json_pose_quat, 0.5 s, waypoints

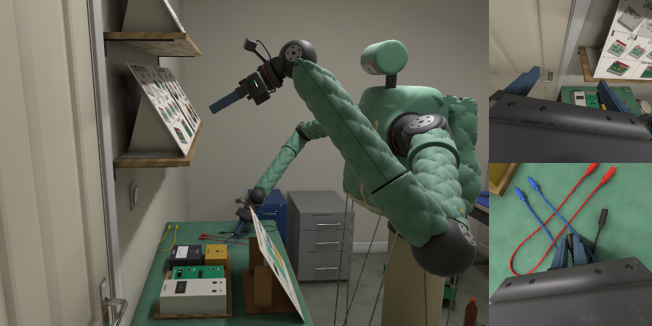R 516 -510 24, 59 25 -77, 40 -92 0, 12. L 767 337 723, 78 -37 -50, -40 -91 4, 110. Base. Camera 958 1260 793, -26 -94 -22, -97 26 0
{"right": {"position": [0.516, -0.510, 0.024], "rotation": [0.068, -0.920, -0.192, -0.335], "gripper": 0.012}, "left": {"position": [0.767, 0.337, 0.723], "rotation": [0.120, 0.851, -0.168, 0.483], "gripper": 0.110}, "base": [0.000, 0.000, 0.000]}

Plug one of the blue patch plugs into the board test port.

{"right": {"position": [0.514, -0.508, 0.016], "rotation": [0.071, -0.919, -0.198, -0.334], "gripper": 0.000}, "left": {"rotation": [0.121, 0.851, -0.168, 0.483]}}
